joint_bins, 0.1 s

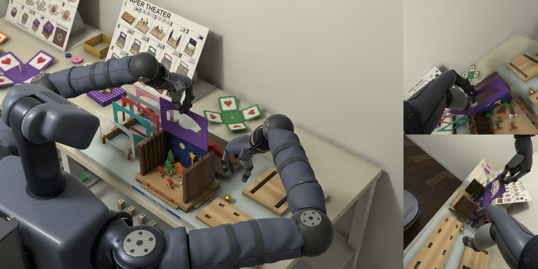R joints 96 51 -91 95 118 -64 -43, 528 -160 993, 0 0 -100, 13 99 0, 28, tips 15 25 125, 24 68 126, 6 68 125, -10 40 66, -22 39 59. L joints 88 27 -67 101 55 -93 59, 589 60 1079, 8 -1 -100, -99 11 -8, 0, tips 15 -41 124, 23 -53 125, 7 -52 125, -10 -42 56, -22 -42 51. Torso joints 648. Base. Camera -488 -757 2066, 64 45 -62, 57 -82 -1

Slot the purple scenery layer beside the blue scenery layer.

128 128 128 128 128 128 128 76 128 128 128 128 128 128 128 128 128 128 128 128 128 128 128 127 129 128 129 129 130 126 0 128 128 128 128 128 128 128 128 128 128 128 128 128 128 128 128 128 128 128
